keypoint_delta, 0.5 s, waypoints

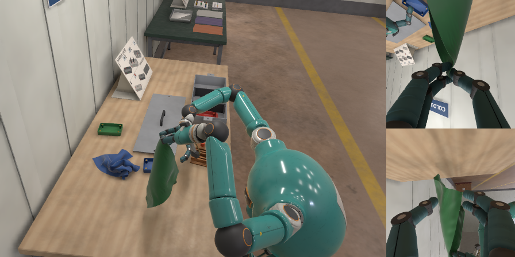R 1 919 1059, -21 45 -87, 97 1 -23, 45, tips 0 -32 145, 12 30 146, -12 30 147. L -44 671 874, -67 52 52, -63 -4 -78, 0, tips 0 2 145, 12 -6 148, -12 2 144. Base. Camera 1087, 5 58 81, 100 -8 0

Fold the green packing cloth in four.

R512501466476496513480496496t500500500i500500500m500500500 L502500523478500455470500460t500473481i500527485m500517489 B500500500
